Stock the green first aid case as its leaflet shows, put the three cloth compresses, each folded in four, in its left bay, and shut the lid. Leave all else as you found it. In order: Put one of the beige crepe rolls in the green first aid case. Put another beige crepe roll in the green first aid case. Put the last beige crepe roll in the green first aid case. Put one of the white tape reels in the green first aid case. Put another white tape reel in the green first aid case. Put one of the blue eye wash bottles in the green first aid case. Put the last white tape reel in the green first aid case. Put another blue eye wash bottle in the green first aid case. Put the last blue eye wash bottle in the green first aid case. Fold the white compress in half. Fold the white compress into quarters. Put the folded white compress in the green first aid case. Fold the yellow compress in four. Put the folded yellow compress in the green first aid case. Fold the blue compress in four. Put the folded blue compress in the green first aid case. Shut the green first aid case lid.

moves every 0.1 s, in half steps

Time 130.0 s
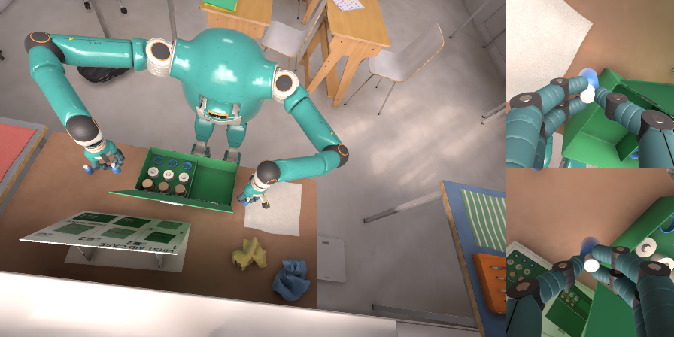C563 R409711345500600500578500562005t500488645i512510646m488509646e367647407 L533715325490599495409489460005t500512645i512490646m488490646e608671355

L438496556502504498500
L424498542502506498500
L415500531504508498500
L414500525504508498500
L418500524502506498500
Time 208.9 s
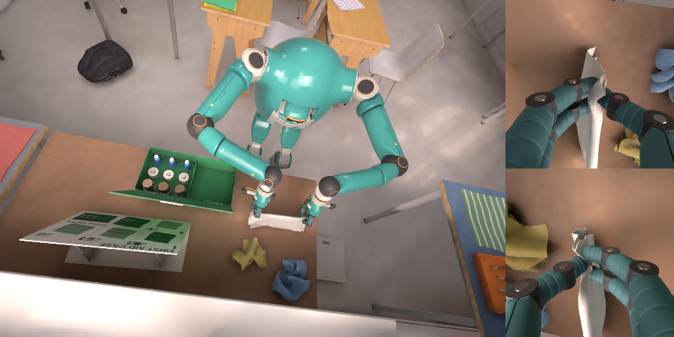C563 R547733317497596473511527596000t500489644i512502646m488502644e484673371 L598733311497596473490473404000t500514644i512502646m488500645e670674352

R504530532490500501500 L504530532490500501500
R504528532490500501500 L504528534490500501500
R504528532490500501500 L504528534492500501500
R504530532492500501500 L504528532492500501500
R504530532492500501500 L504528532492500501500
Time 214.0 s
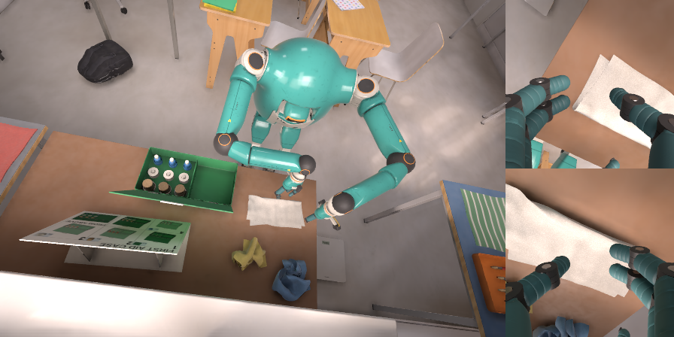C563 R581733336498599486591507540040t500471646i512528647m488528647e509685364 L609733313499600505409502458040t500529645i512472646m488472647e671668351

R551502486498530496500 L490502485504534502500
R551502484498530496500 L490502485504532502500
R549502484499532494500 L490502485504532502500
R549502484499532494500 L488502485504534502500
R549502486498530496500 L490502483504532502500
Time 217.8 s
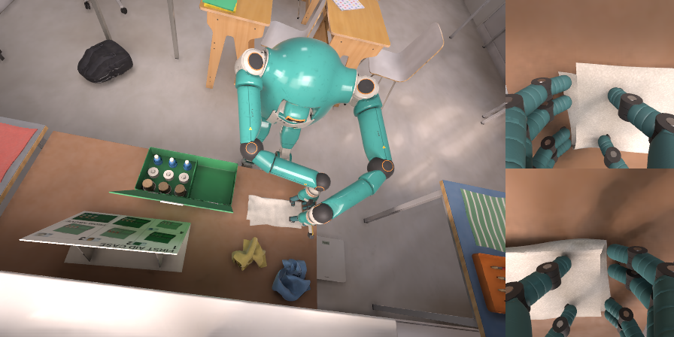C563 R604752332500599489600500496036t500473645i512525646m488526646e534695367 L600752312501599510400500504036t500527645i512474646m488474646e658679350

R496506498i500496501 Lm500504500
R494506499t500505500i500496500m500495500 L498506502t500495500i500500501m500504500
R492506499t500505500i500495500m500495500 Lt500495500m500504500
R490506499t500505500m500495500 Lm500504500
Rt500505500m500495500 Lt500495500m500504500
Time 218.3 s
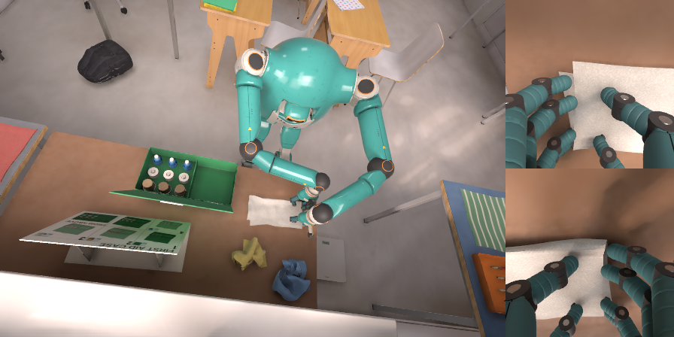C563 R603752332501599489600499496024t500480645i512525647m488518646e533695367 L600752312501599510400501503025t500519645i512474647m488480646e658679350

R492506499t500505500m500495500 Lt500495500m500504500
R492508499t500505500m500495500 Lt500495500m500504500
R490506499t500505500i500499500m500495500 L498504500t500495500m500504500
Rt500505500m500495500 Lt500495500m500504500
R492508499t500505500m500495500 L500506502t500495500m500504500
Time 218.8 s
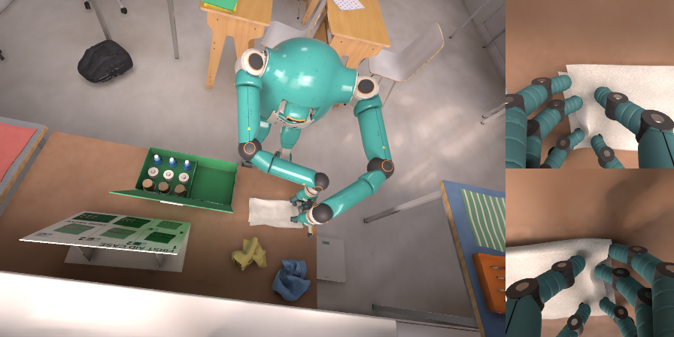C563 R602752332500599489600499496014t500488645i512527647m488512647e532696367 L600752312501599510400501503016t500513646i512473647m488486646e658679350

R492506501t500505500m500495500 L500506502t500495500i500501500m500504500
Rt500505500i500499500m500495500 Lt500495500m500504500
Rt500505500m500495500 Lt500495500m500505500
R496508498t500505500m500494500 Lt500494500m500505500
Rt500506500i500498500m500494500 Lt500494500m500506500
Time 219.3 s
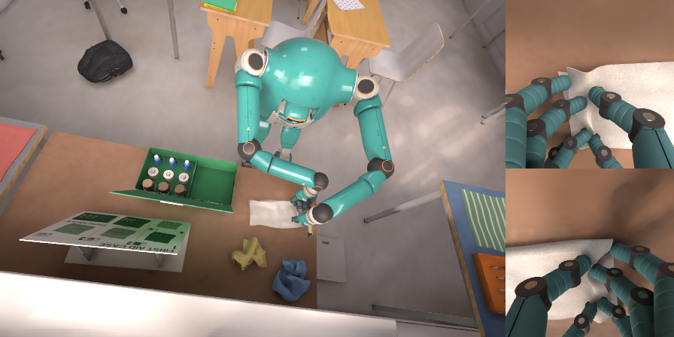C563 R602752332500599489600499496007t500493646i512529647m488507648e532696367 L600752312501599510400500504007t500507646i512473647m488492647e658679350

Rt500504498i500496499m500496498 Lt500495499m500505500
Rt500512494i500490498m500490495 Lt500496499m500505500
R498508500t500518490i500484496m500484492 Lm500506500
Rt500519490i500484496m500482492 Lt500492496i500506499m500505497
Ri500489497 Lt500485492i500511497m500510494
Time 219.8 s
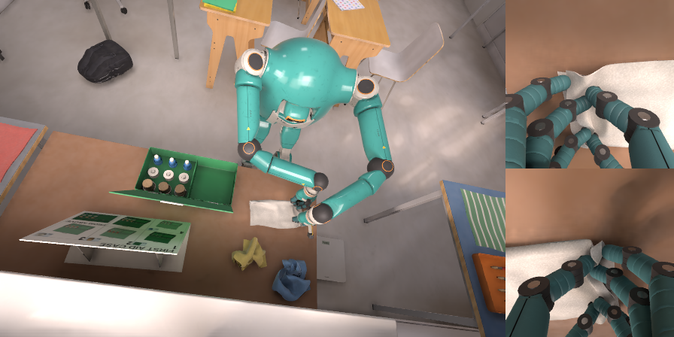C563 R601752332500599489600500496000t500496645i512519645m488507648e532696367 L600752312501599510400500504002t500504646i512473647m488496648e658679350

Lt500480489i500516496m500513492
hold
Lt500487492i500508498
Lt500488493
Li500506498m500514493
hold
R500504500t500514492i500494498m500485493 Lt500491495i500505499m500511495
R500502500t500500497i500498500m500497497 L500500498t500505499i500501500m500500498
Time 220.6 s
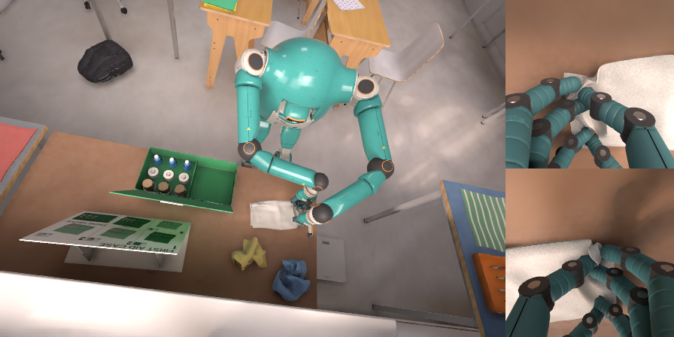C563 R601752332500599489600500496000t500497645i512518645m488507648e532696367 L600753312501599511400500503000t500497643i512483645m488495646e658679350

R500500502t500485500i500503502m500511499 L500496498t500518502i500496502m500486500
R500496502t500480501i500505502m500516499 L500492500t500523502i500494502m500483500
R498492500t500480502m500517500 L500492500i500494502m500484501
R500492500t500489500m500510500 L500494500t500513501m500490501
R500496500t500496500m500504500 L500496500
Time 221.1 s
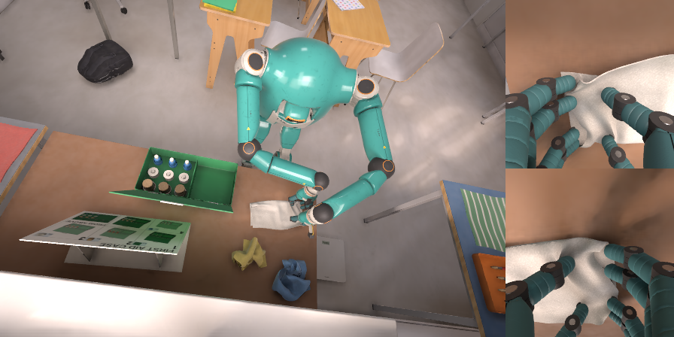C563 R601751332499599489600500496030t500476645i512523647m488523646e532695366 L600751312500599510400500504027t500522645i512478647m488479646e659678350

Lm500498500
hold
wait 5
R500494500t500497500i500504500m500503500 L500496498t500504500i500496500m500496500
R500488502 L500488496
R501476506i500503500 L499476494
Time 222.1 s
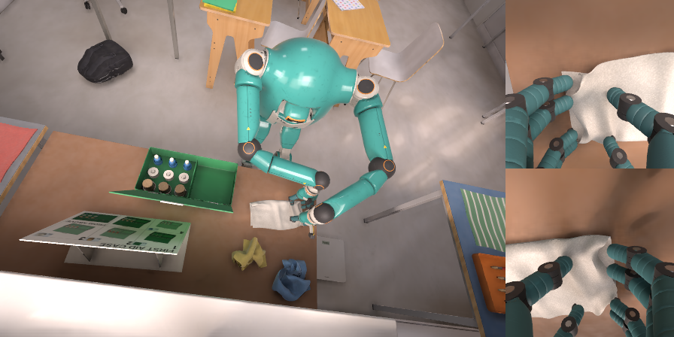C563 R601749332499599489600500496036t500473646i512526647m488526647e532695366 L600749312500599511400500504035t500527646i512474647m488475646e659678349

R501466508 L499466494
R501462508 L499462492
R501466508 L499464490
R501474506 L499474494
R502482504 L500482496
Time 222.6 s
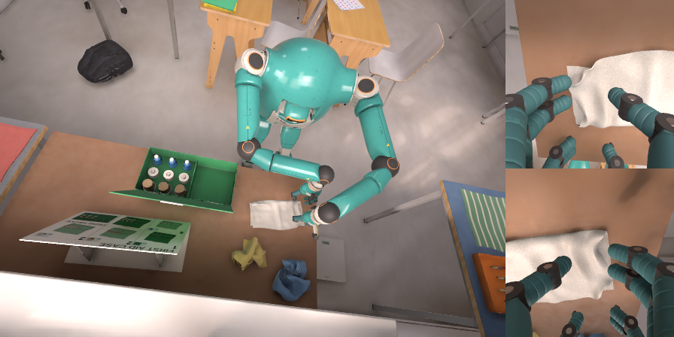C563 R601740334500599489600500496037t500473646i512526647m488526647e531691365 L600740310500599510400500504037t500528646i512474647m488474646e659673349

L500492498
hold
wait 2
R500500500 Lt500502501i500498501m500497501
Lt500514504i500486503m500486504
Lt500530504i500474503m500472504
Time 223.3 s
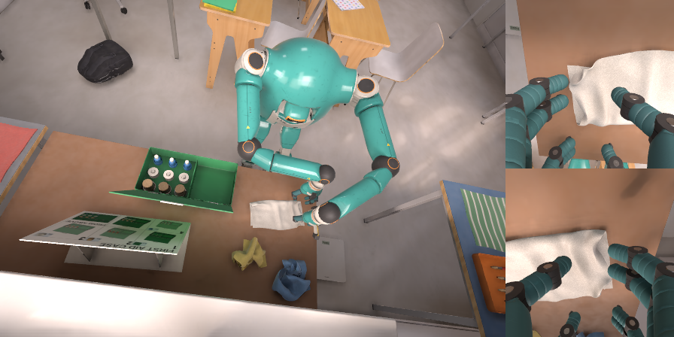C563 R602740334499599489600500496037t500473646i512526647m488526647e531691365 L600740310500599511400500504052t500535648i512466649m488466649e659673348

Lt500537501i500461500m500460500
Lt500531497i500465497m500469497
Lt500519496m500478496
Lt500512496i500489497
Lt500507498
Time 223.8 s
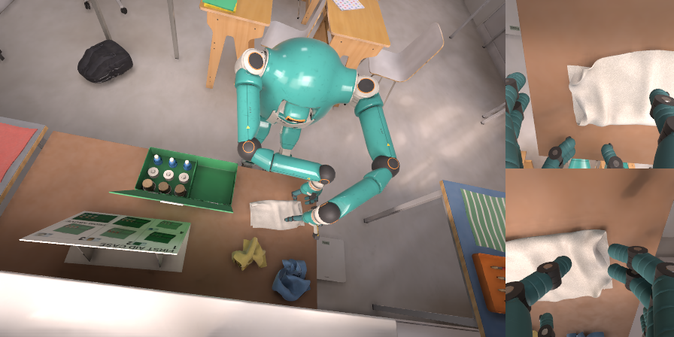C563 R602740334499599489600500496037t500473646i512526647m488526647e531691365 L600740310500599511400500504126t500574646i512427647m488427647e659673348

hold
Lt500501500
Lt500499500 B500498500
B500494500
B501487500
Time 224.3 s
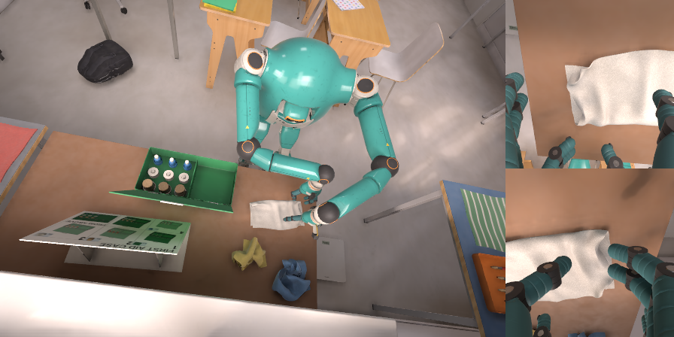C563 R600740335499599489600500496037t500473646i512526647m488526647e530691365 L598740310500599511400500504126t500575646i512426647m488426647e657673349

B501480499
B501474499
B501470499
B502468499
B502467499
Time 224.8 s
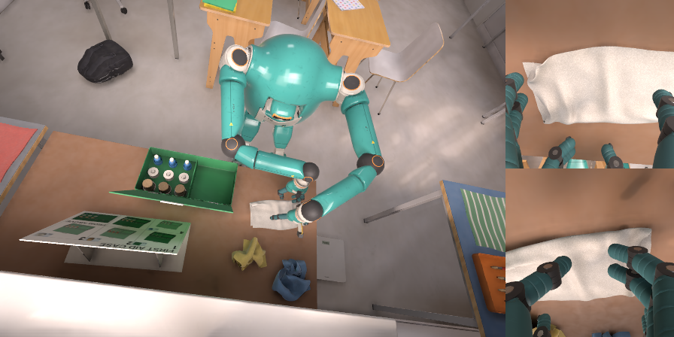C563 R584740335499599489600500495037t500473646i512526647m488526647e516691366 L582740311500599511400500504126t500575645i512426647m488426647e643673349

B501467500
B501469500
B501472499
B501477499
B501483499
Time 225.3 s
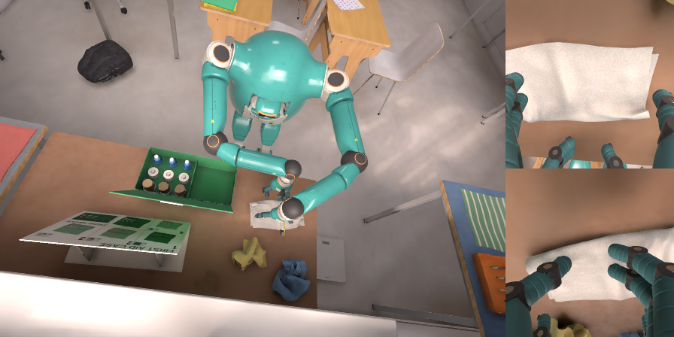C563 R568740336500599489600500495037t500473646i512526647m488526647e499691367 L566740312501599511400500504126t500575645i512426647m488426647e627673350

B501489500
hold
hold
hold
R500500500t500503500i500498500m500498500 L500500500t500491500i500508500m500508500 B500499500
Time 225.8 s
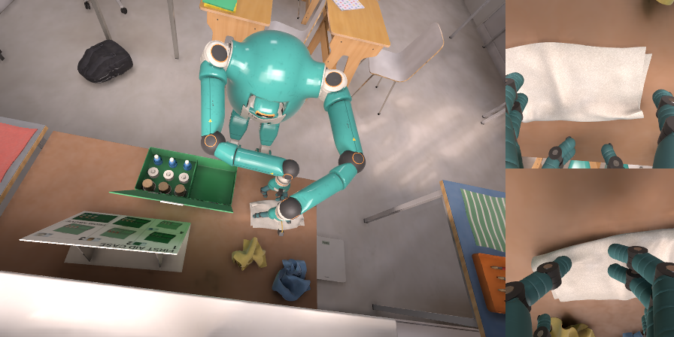C563 R567740336499599489600500495037t500473646i512526647m488526647e496691367 L565740312500599511400500504126t500575646i512426647m488427647e624673350

R496500500t500506499i500495499m500496499 L496500500t500488500i500512500m500512500
R492500501500498500500t500502500i500498500m500498500 L492502499498498500500t500489500i500511500
R494500501t500499500i500501500m500500501 L490502497496498500500t500492499i500510499m500510499
R494500501500498500500i500502500m500501500 L490504499496498500500t500493500i500511500m500510500
R492500501i500501500m500501500 L490502499496498500500t500494500i500511500m500511500
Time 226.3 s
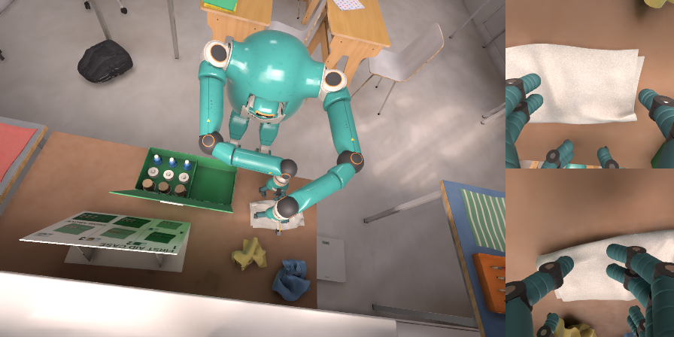C563 R565740337499599489600500497033t500475645i512525647m488525647e495691367 L562740311500600508400500503097t500559646i512445647m488444647e622673350

R490500501498498500500 L488504497496498500500t500494500i500512500m500511500
R490500501 L488504497496498500500t500493500i500511500m500511500
R490502503500498500500 L488504499496498498500t500493500i500511500m500511500
R492502503500496500500 L488502499496498498500t500492500i500512500m500511500
R492500501 L488502497498498500500t500492500i500512500m500511500
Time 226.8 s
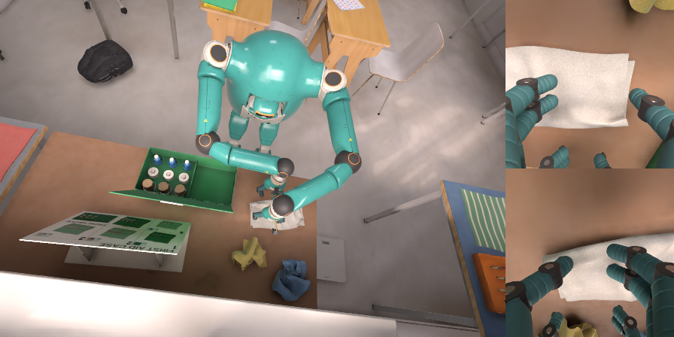C563 R562740337500599488600500499034t500474645i512525647m488525647e492692367 L559741311500600505400500501071t500549646i512462647m488461647e620673350

R490500501 L490502497498496500500t500491500i500512500m500512500
R490500501500498500500 L490504497496496500500t500491500i500512500m500512500
R490502501 L488504499496498500500t500491500i500507500m500512500
R492502501500498500500 L488504499496498500500t500488500i500506500m500506500
R492500501498498500500 L488502497496498500500t500488500i500504500m500504500
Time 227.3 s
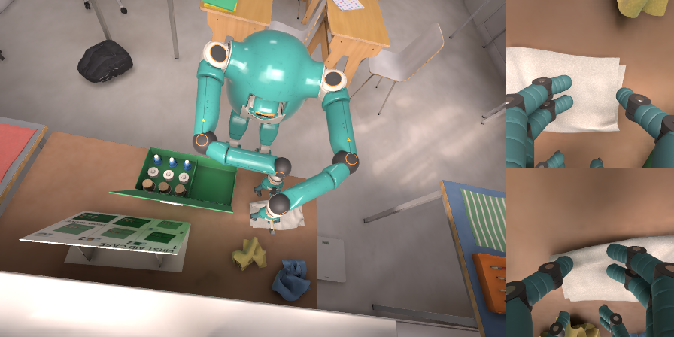C563 R560740337500599488600500501034t500474645i512525647m488525647e489692367 L556742310500600501400500498042t500534646i512474647m488475647e618674349

R490500501498496500500 L490504497t500488500
R490500503 L492506499498498500500t500497499i500505499m500505499
R492500503500498500500 L494508499t500497500i500501500m500501500
R492500501 L494510499t500497500
R490500501500498500500 L494512499t500497500m500499500
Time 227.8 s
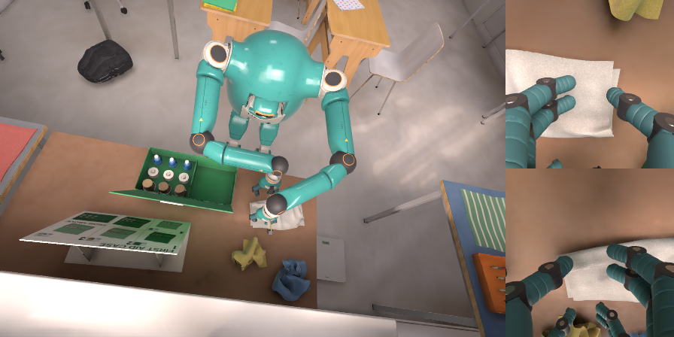C563 R557740338500599487600500503034t500474645i512525647m488525647e486692368 L554744309500600500400500497031t500525646i512478647m488478647e616675349

R490500501 L494512499
R490502501500498500500 L496510498
R492502501 L496510498
R492500501498496500500 L496512500
R492500503 L496512500
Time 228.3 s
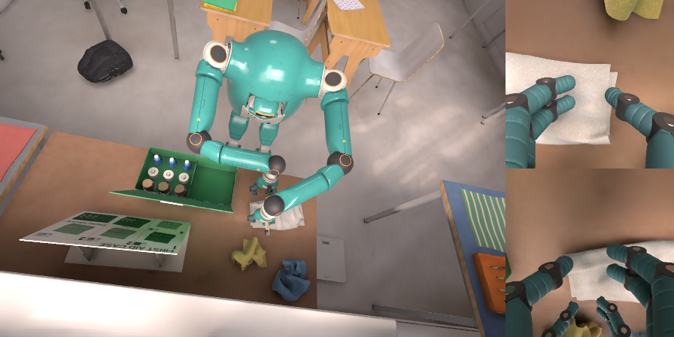C563 R555740338501599486600500506034t500474645i512525647m488525647e484693368 L552747309500600500400500497030t500524645i512478647m488477647e614676350

R490502501500498500500 L496510498
R492500501 L496510498
R494500501
L498504500
hold
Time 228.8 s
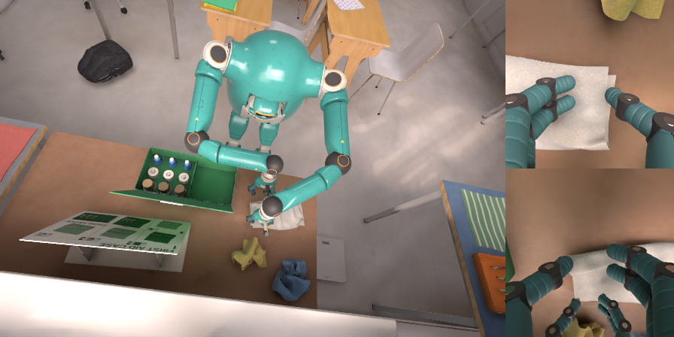C563 R553740338501599486600500506034t500474645i512525647m488525647e482693368 L552749309500600500400500497030t500524645i512478647m488477647e613678350

hold
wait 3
L500502500500500498500
L498504498500500496500
L498506498499500494500
L498508500499500492500
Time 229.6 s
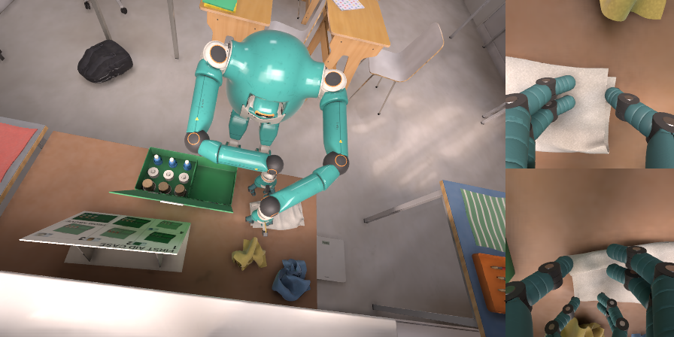C563 R553740338501599486600500506034t500474645i512525647m488525647e482693368 L551750309503600500400503497030t500524645i512478647m488477647e611678350

L498508500499500492500
L498506500499500494500
L500504500
hold
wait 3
L500504500
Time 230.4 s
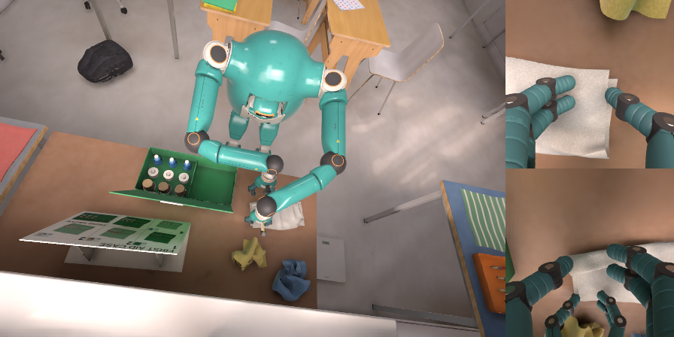C563 R553740338501599486600500506034t500474645i512525647m488525647e482693368 L551751309507600500400507497030t500524645i512478647m488477647e608678350

L500506500
L500508500
L500508500
L502508500
L502510500
Lt500501501
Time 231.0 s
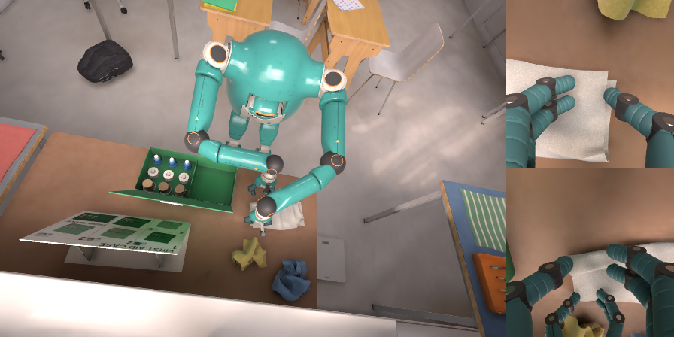C563 R553740338501599486600500506034t500474645i512525647m488525647e482693368 L551752309506600499400506497028t500523645i512477647m488477647e608679350

hold
L504508502
hold
Lt500503501
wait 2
L504508500502500498500t500503502
L504508500504500500500
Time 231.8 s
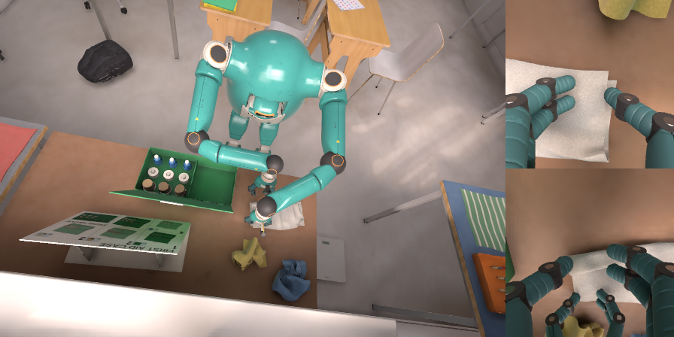C563 R553740338501599486600500506034t500474645i512525647m488525647e482693368 L551752309506600500400506497029t500524645i512477647m488477647e608679350

L502508500502500502500
hold
hold
Lt500504501
L502508502502500498500
hold
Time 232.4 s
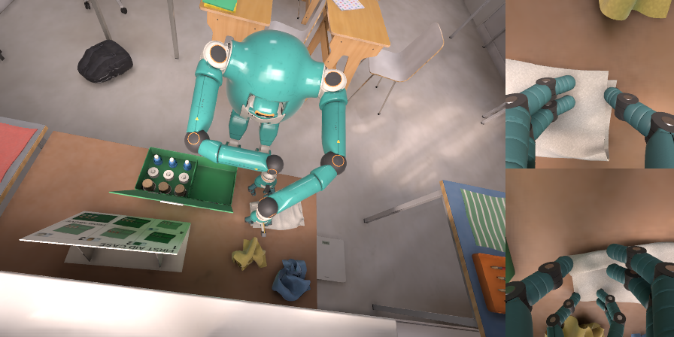C563 R553740338501599486600500506034t500474645i512525647m488525647e482693368 L551752309504600501400504497029t500524646i512477647m488477647e609679350

Lt500504501
hold
Lt500504501
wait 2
L502508502500500500500
L502508502500500504500t500504501
L502508502501500506500
Lt500504501
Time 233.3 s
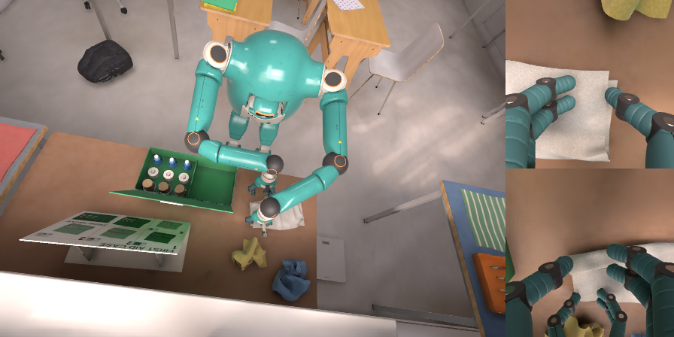C563 R553740338501599486600500506034t500474645i512525647m488525647e482693368 L551752309501600500400501497030t500524646i512478646m488478646e611679350

L500508500500500500500
Li500499500m500499500
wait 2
Li500498501
Lm500499501
hold
Lm500498501
Lt500503501
Lt500496500i500504500m500504500
L502506502t500495500i500505500m500505500
L504508502t500495500
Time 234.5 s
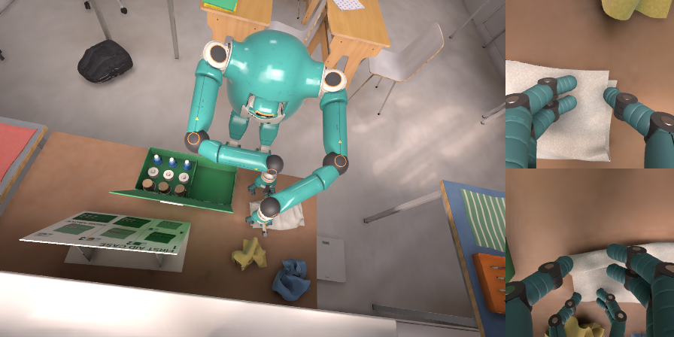C563 R553740338501599486600500506034t500474645i512525647m488525647e482693368 L551752309501600500400501497026t500522646i512480647m488480647e611679350

Lt500494500i500505500m500505500
L506508501t500499500i500505500m500505500
Li500505500m500505500
L508508501i500505500m500505500
Li500506500m500505500
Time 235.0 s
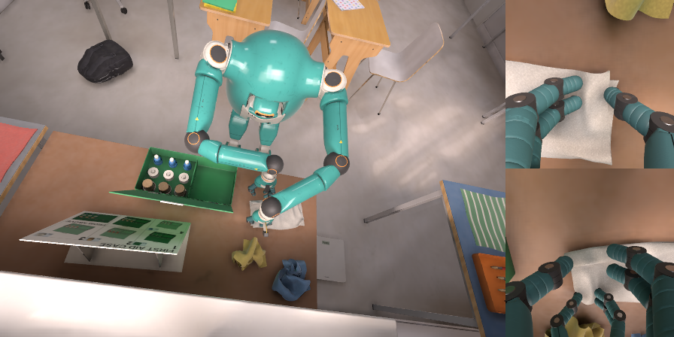C563 R553740338501599486600500506034t500474645i512525647m488525647e482693368 L552752309501600500400501497021t500524646i512485647m488485647e612679350

L506510501t500498499i500506500m500505500
L506508501i500506500m500506500
Li500506499
Li500506500m500506500
Li500506500m500506500
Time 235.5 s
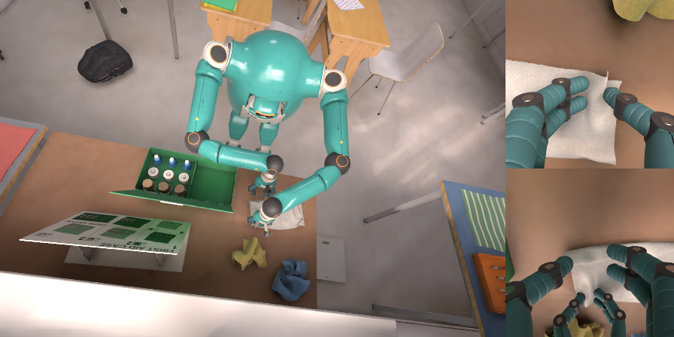C563 R553740338501599486600500506034t500474645i512525647m488525647e482693368 L553752309501600500400501497014t500522646i512492647m488491647e613679350

hold
Li500506499m500506499
Li500507499m500507499
Lt500496499i500504498m500504498
Lt500489496i500507496m500508496
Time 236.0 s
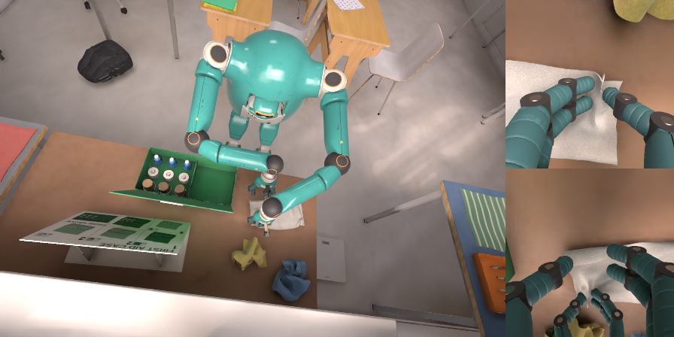C563 R553740338501599486600500506034t500474645i512525647m488525647e482693368 L553752309501600500400501497007t500521645i512497646m488496646e613679350

Lt500483494i500511494m500512494
Lt500483493i500511494m500512494
L500504500t500489496i500509496
Lt500489496
Li500509496
hold
hold
Li500510496m500510496
hold
Lt500488495
Li500510495m500510495
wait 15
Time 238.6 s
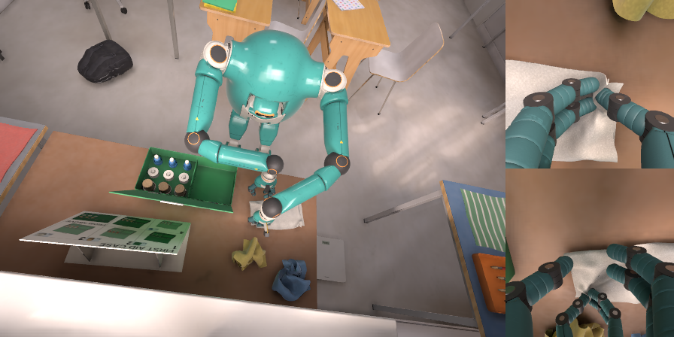C563 R553740338501599486600500506034t500474645i512525647m488525647e482693368 L553753309501600500400501497000t500514644i512501645m488501645e613679350

R498500500500494500500 L500500500
R496500500500490498500t500504499i500497499m500497499 L502494500
R492500499500482498500t500501500i500499500m500500501 L504486502500498500500
R488498499502474498500t500503500i500498500m500498500 L508478501500494500500
R486498500502468498500t500499500i500500501m500500501 L512476501500490500500
